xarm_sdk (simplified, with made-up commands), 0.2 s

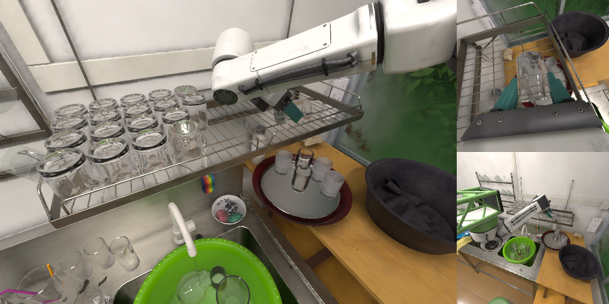R 954 -112 775, 10 -74 -67, -99 -13 0, 58. Base. Head -15 38. Camera 526 173 1015, 76 -21 -62, -26 -97 0
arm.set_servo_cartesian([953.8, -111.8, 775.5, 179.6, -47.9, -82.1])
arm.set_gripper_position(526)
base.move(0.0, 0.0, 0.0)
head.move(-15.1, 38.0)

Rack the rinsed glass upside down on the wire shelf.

arm.set_servo_cartesian([953.7, -111.7, 775.9, 179.7, -47.9, -82.1])
arm.set_gripper_position(441)
base.move(0.0, 0.1, 0.0)
